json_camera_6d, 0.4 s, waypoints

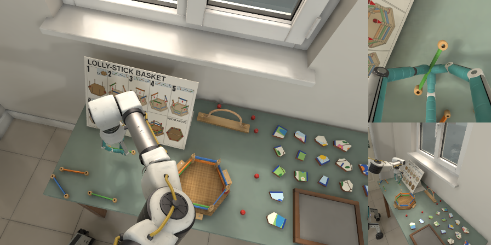R -243 105 973, -6 47 88, -25 85 -47, 0, tips 0 -6 198, 5 4 198, -2 5 199. Base. Camera 972, 6 -47 -88
{"arm": {"position": [-0.243, 0.105, 0.973], "rotation": [0.966, 0.252, -0.065, -0.253, 0.848, -0.466], "gripper": 0.000, "thumb": [0.000, -0.006, 0.198], "index": [0.005, 0.004, 0.198], "middle": [-0.002, 0.005, 0.199]}, "base": [0.000, 0.000, 0.000]}

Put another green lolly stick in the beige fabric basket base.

{"arm": {"position": [-0.149, 0.108, 0.889], "rotation": [0.996, -0.037, 0.086, 0.074, 0.878, -0.472], "gripper": 0.053, "thumb": [0.000, 0.025, 0.183], "index": [-0.031, -0.018, 0.176], "middle": [0.033, -0.020, 0.174]}, "base": [0.000, 0.000, 0.000]}
